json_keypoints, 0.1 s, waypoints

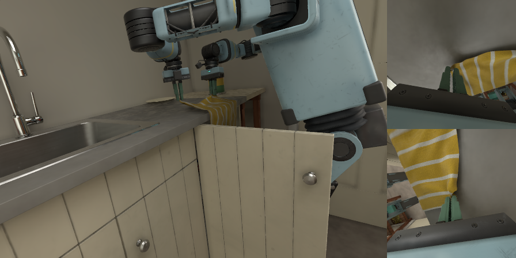R 407 -77 955, -7 18 -98, 99 -9 -9, 2. L 467 128 969, -4 0 -100, -64 -77 3, 8. Base. Camera -94 836 1064, 56 -78 -26, -83 -55 -12
{"right": {"points": [415.8, -98.4, 1073.1, 396.2, -76.3, 956.3, 418.4, -78.2, 954.3]}, "left": {"points": [472.3, 127.3, 1088.4, 458.2, 117.0, 968.9, 476.0, 138.4, 968.2]}, "base": [0.0, 0.0, 0.000]}

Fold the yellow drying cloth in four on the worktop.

{"right": {"points": [444.0, -101.7, 1069.7, 431.0, -80.1, 951.9, 450.9, -81.8, 951.1]}, "left": {"points": [506.4, 123.8, 1081.0, 494.0, 114.0, 961.3, 510.7, 134.0, 960.8]}, "base": [-0.3, 0.0, 0.000]}
